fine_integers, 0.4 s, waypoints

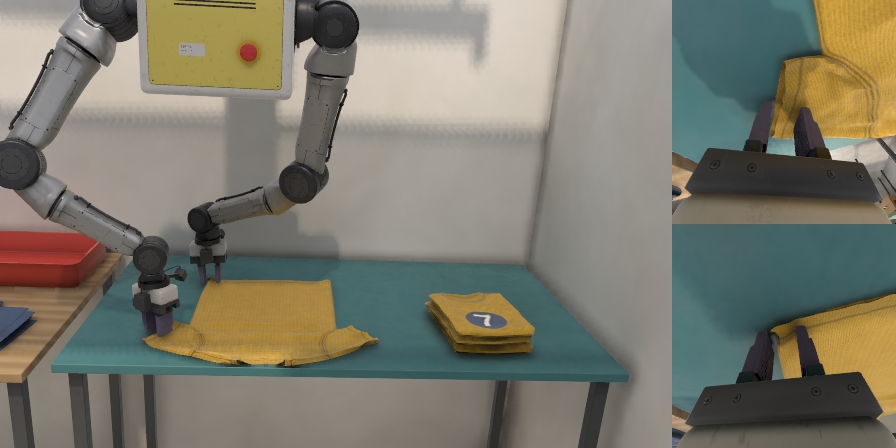R 253 67 23, 0 -7 -100, 1 -100 7, 31. L -59 139 23, -4 -6 -100, -56 -83 7, 30. Base. Camera -1334 -180 668, 96 -6 -29, -4 -100 5
25310,6707,2284,30691,112,3,3050,-5916,13856,2277,29376,-8960,-325,2991,0,0,0

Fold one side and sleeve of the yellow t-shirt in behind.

25339,6755,1387,30702,109,13,3050,-5907,13825,1388,29372,-8954,-321,2991,-2,-11,0
